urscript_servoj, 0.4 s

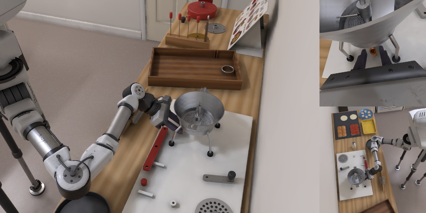R joints 34 75 -91 125 -152 87 77, 749 227 875, 75 14 -64, 20 -98 1, 36. Torso joints 593. Base. Camera 914 -489 1671, -24 69 -69, 94 33 0
servoj([0.5882, 1.3133, -1.5924, 2.1756, -2.6479, 1.5132, 1.3419])
rq_move(171)
set_torso([0.593])
set_base([0.000, 0.000, 0.0000])

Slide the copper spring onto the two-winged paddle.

servoj([0.5868, 1.3058, -1.6029, 2.1606, -2.6606, 1.4971, 1.3401])
rq_move(225)
